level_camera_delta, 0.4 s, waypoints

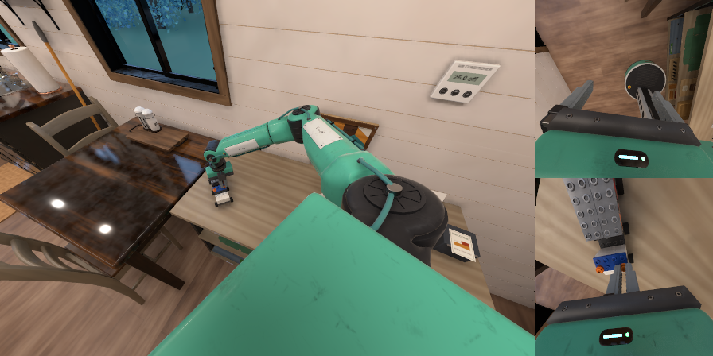R -211 677 550, 0 100 0, 92 0 39, 8. L -501 297 -112, 0 100 0, 70 0 72, 110. Base. Head -46 49. Camera 797, 0 75 66, 100 0 0

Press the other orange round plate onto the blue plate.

R500499500500500500492 L501500499 B500500500
